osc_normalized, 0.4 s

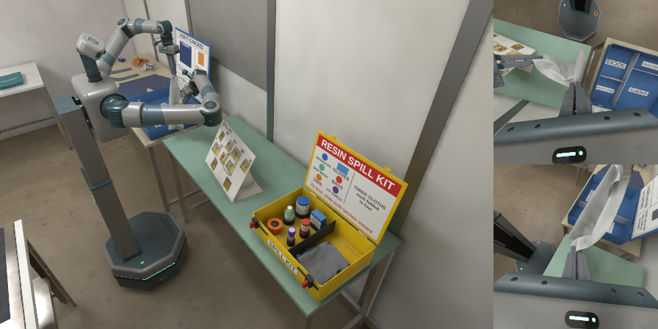R 497 -18 1207, -18 61 -77, 96 27 0, 2. L 523 137 1336, 0 -5 -100, -37 93 -5, 3. Base. Camera -177 -1665 2094, 43 65 -63, 81 -58 -4

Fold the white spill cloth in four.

[-0.082, -0.122, 0.106, -0.223, -0.032, -0.110, 1.00, -0.116, 0.005, -0.109, 0.008, 0.017, 0.432, 0.91, 0.000, 0.000, 0.000]
